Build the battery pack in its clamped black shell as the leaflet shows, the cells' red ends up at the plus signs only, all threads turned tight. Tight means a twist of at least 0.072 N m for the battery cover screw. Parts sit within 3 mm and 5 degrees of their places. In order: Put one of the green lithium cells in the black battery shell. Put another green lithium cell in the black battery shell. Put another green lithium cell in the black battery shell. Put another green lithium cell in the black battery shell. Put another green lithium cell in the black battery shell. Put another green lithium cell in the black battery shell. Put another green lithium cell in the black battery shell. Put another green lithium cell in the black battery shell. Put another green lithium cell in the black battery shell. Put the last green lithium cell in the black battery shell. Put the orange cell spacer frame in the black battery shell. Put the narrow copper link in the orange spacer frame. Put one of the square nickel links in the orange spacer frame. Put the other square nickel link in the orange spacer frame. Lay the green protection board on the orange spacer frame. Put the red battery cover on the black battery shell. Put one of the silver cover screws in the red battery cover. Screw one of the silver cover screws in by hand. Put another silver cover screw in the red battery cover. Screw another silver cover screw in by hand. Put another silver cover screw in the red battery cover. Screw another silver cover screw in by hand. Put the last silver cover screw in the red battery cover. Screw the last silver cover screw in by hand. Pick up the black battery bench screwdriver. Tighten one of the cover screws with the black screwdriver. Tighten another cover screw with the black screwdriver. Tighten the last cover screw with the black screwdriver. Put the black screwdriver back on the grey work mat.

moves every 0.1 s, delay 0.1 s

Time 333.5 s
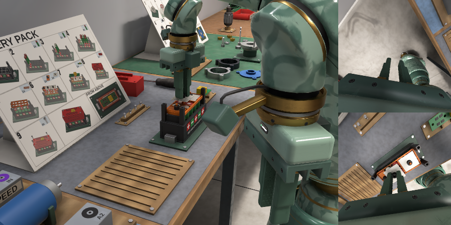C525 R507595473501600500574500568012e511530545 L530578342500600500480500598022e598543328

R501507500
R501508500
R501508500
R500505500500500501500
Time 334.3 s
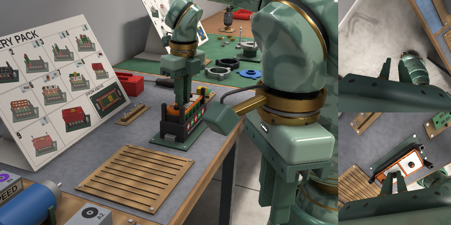C525 R507599473500600500574500568012e511532545 L530578342500600500480500598022e598543328

R500500500500500500509
hold
hold
R501493501
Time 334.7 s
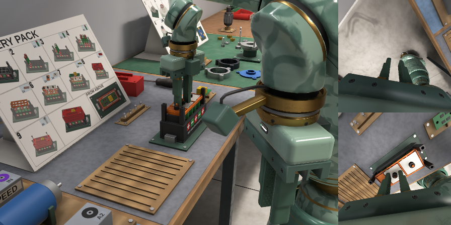C525 R507599473500600500574500568021e511532544 L530578342500600500480500598022e598543328

R501482500
R501471501501504500500
R502464503503511500500
R505469514504517500500
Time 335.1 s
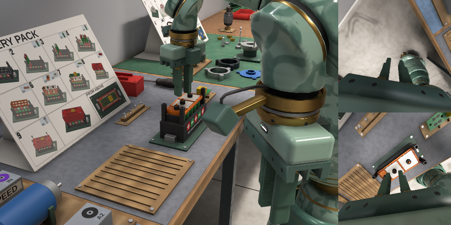C525 R507591473500600501576499565021e512528545 L530578342500600500480500598022e598543328

R510483531504520501500
R514494549505524501516
R518499562507528501500
R520501567508531500500
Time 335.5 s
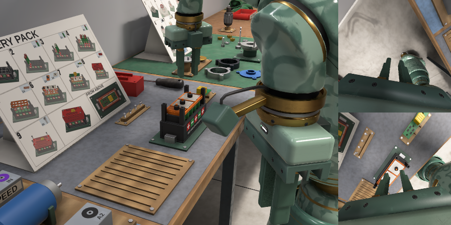C525 R512584488500600508593497537037e516523554 L530578342500600500480500598022e598543328

R521504569508533500500
R521514566509534500500
R519529561509534501500
R515538550508531501500
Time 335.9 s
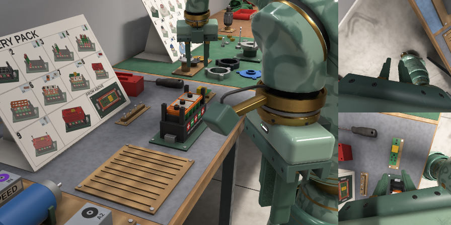C525 R521590519506598519599497484037e531527579 L530578342500600500480500598022e598543328

R512540539507526500500
R509534526505518500500
R505526514503509500500
R502516505502503501500
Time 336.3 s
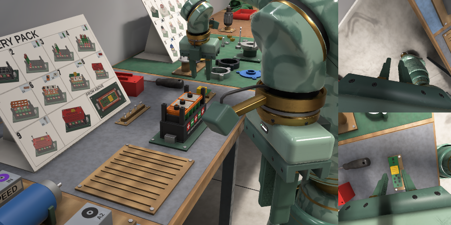C525 R524604530511597523591499457037e536536586 L530578342500600500480500598022e598543328

hold
R500501500500500500500
hold
hold
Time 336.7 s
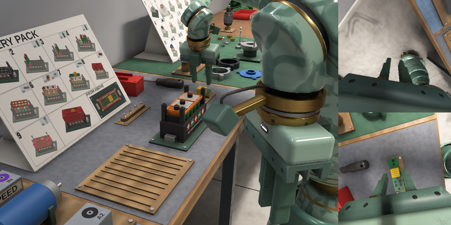C525 R524606531511597523590500457037e536537586 L530578341500600500480500598022e598543328

hold
R501507500
R501514500
R501517500
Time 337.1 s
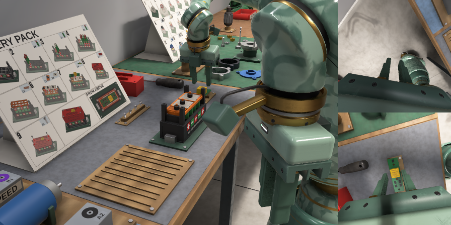C525 R524608531512597523590500457037e535537586 L530578342500600500480500598022e598543328

R500514500
R500509500
hold
hold
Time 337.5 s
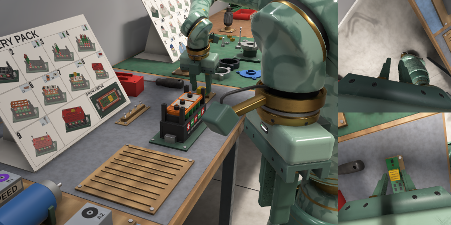C525 R524613530512597523590499457037e534541586 L530578342500600500480500598022e598543328

R501500500500500501483
hold
hold
hold
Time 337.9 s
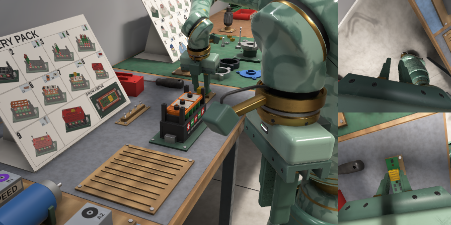C525 R524613530511597523590500457025e534541586 L530578342500600500480500598022e598543328

R500500500500500500493
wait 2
R500488500
R500473500
R500453499
R500440497500500499500
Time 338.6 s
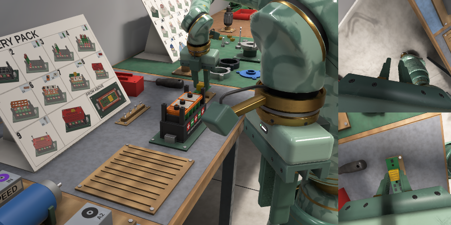C525 R524606530511597523590500457025e536535587 L530578342500600500480500598022e598543328

R497441487
R494453473
R488472455
R483487440
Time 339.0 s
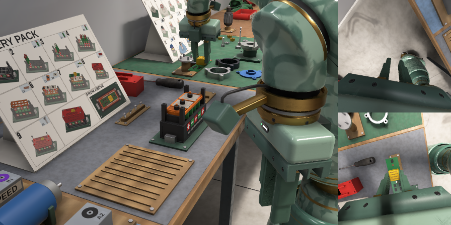C525 R522584523511597523590500457025e530525578 L530578342500600500480500598022e598543328

R481497432500499500500
R481500430
R482501433
R484502440
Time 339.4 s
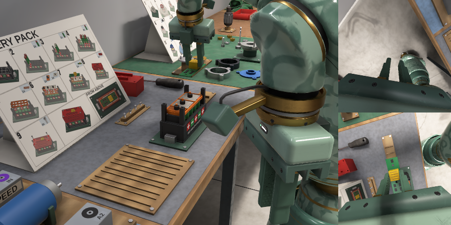C525 R514582495511596525591500458025e515523551 L530578342500600500480500598022e598543328

R488507456
R492513472
R496517487
R499518496
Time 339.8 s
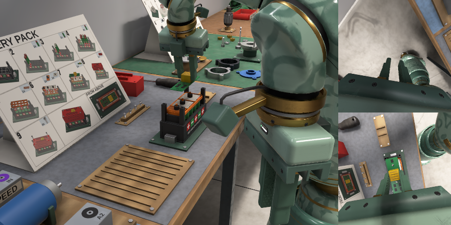C525 R510586479511596524591500458025e511526537 L530578341500600500480500598022e598543328

R500512500
hold
R501500500
hold
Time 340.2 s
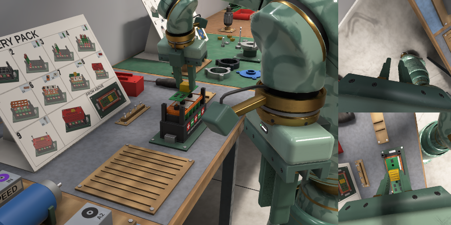C525 R510590479511597524591500458025e510528537 L530578341500600500480500598022e598543328

hold
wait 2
R500504500
R501508500499499500500
R501508501
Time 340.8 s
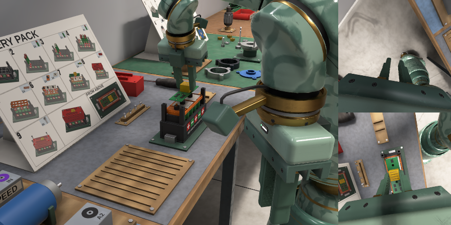C525 R510591478511597524591500458025e510528537 L530578341500600500480500598022e598543328

R500505501
R500504500
R500504500
R500503500
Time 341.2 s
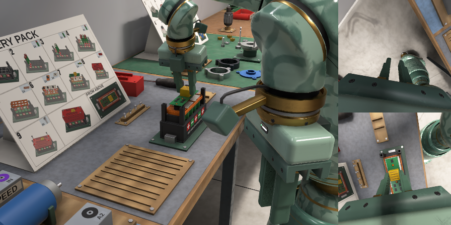C525 R510594479511597523591500459025e510530538 L530578341500600500480500598022e598543328

hold
hold
R501501500500500500510
R501501500500500500507
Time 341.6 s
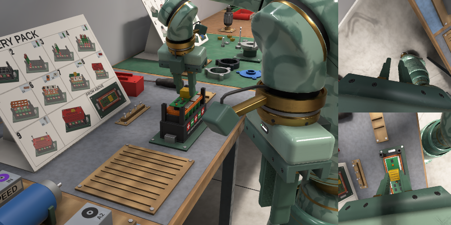C525 R510594479511597523591500458025e510530537 L530578341500600500480500598022e598543328

hold
hold
R500493500
R500482500499499500500
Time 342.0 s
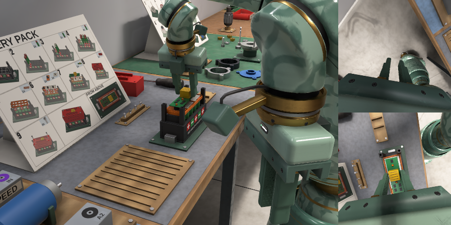C525 R510594479511597523591500459032e510530537 L530578342500600500480500598022e598543328

R500471501499493500500
R500464503500482501500
R498469511501473501540
R494481524501466500540
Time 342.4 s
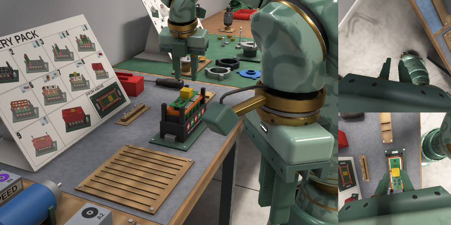C525 R509581480504597525598501480032e513520539 L530578341500600500480500598022e598543328

R491492537500462500540
R488497545500459500518
R487499549500458500500
R487499550501457500500
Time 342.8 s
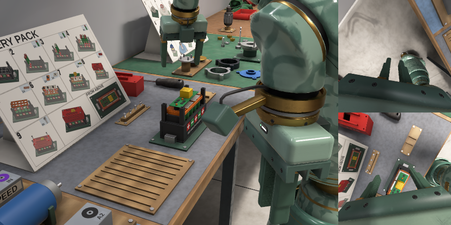C525 R505579495492597524595500530080e518515550 L530578342500600500480500598022e598543328

R487500550501457500500
R486500550501457500500
R479504551501460500500
R468510551501465500500
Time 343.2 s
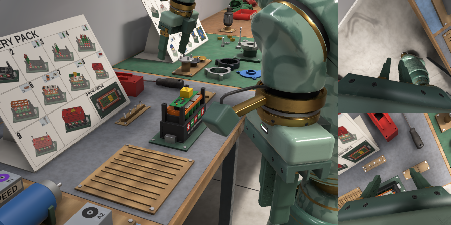C525 R497580519478597513554500584080e535517579 L530578342500600500480500598022e598543328

R457517547501474500500
R448522540501485500500
R443526534501494500500
R441527531
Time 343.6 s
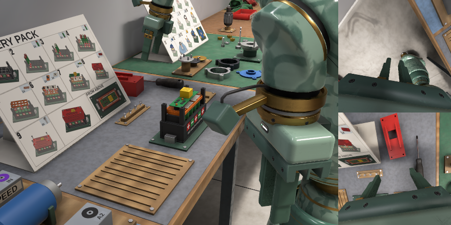C525 R477588536476597507530500595080e538525585 L530578342500600500480500598022e598543328

R445526528
R451523523
R465519516
R480517508
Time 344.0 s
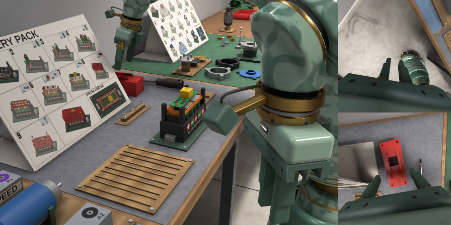C525 R457598545477597508530500595080e530531580 L530578342500600500480500598022e598543328

R492512503500500501500
R498506500
hold
hold
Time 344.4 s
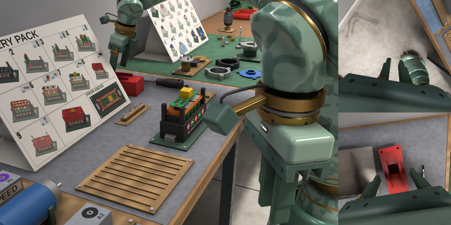C525 R455602546476597508530500595080e529533579 L530578342500600500480500598022e598543328

hold
hold
R500505499
R500512499
R500517499
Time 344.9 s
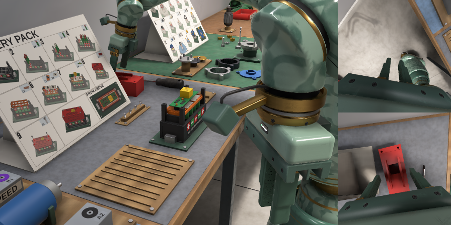C525 R455604546476597508530500595080e528534579 L530578342500600500480500598022e598543328

R501518500
R501515500
R501512500
R500507500500500501500
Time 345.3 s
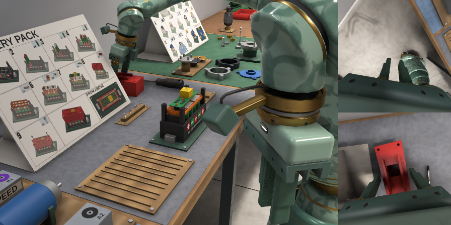C525 R455610546476597508530500595080e528536579 L530578342500600500480500598022e598543328

hold
hold
hold
R500500500500500500480
hold
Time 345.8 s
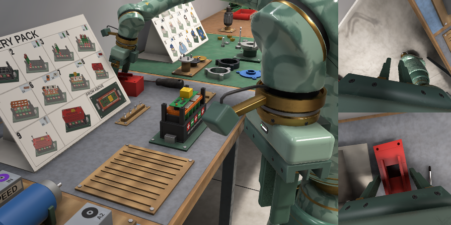C525 R455612546475597508530500595075e528537579 L530578342500600500480500598022e598543328

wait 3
R501500500500500500490
hold
hold
R502490499
R507479497
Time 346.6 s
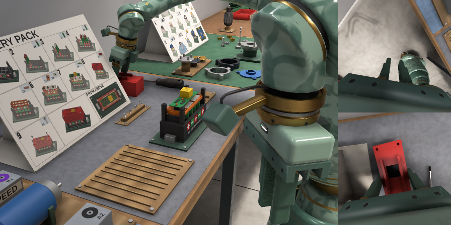C525 R455612546475597508530500595066e528537579 L530578342500600500480500598022e598543328

R521469490
R537466482
R547463477
R552461474
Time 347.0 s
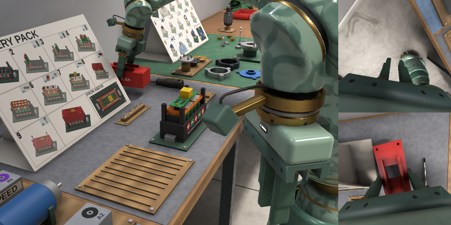C525 R463601542475596508530500595066e532532582 L530578342500600500480500598022e598543328

R554461472500501499500e517478507
R553462470500504499500e512476501
R546466466499513499500
R536473461499523499500
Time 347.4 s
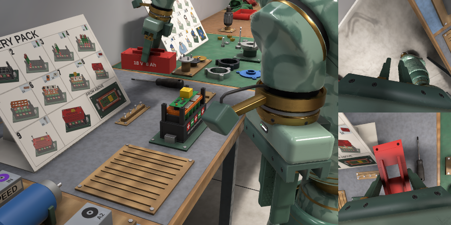C525 R488583529475596509535500594066e539520584 L530578342500600500480500598022e598543328

R520482457500532499500
R508491456500539499500
R500497457500542500500
R497499459499543500500
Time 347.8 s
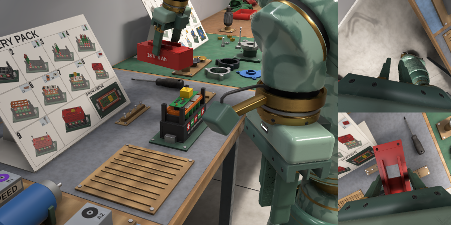C525 R495577514482597518569499572066e530514572 L530578342500600500480500598022e598543328

R496500459499543501500
R496500460500543501500
R497500461500542500500
R497499463499540500500
